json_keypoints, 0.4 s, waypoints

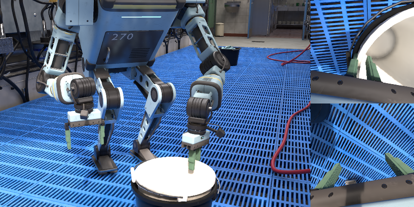R 384 -283 286, 0 0 -100, 0 -100 0, 110. L 606 45 229, 4 -8 -100, 46 -88 9, 19. Camera 1604 -559 761, -88 40 -26, 41 91 0
{"right": {"points": [383.6, -282.8, 405.5, 384.0, -218.0, 285.4, 384.2, -348.0, 285.6]}, "left": {"points": [601.6, 54.6, 348.5, 615.3, 28.0, 230.7, 597.1, 62.8, 227.3]}}

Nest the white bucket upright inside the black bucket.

{"right": {"points": [384.0, -282.9, 405.8, 384.0, -217.9, 285.7, 384.1, -347.9, 285.8]}, "left": {"points": [598.9, 59.9, 372.2, 614.7, 28.7, 255.4, 594.5, 67.2, 250.5]}}
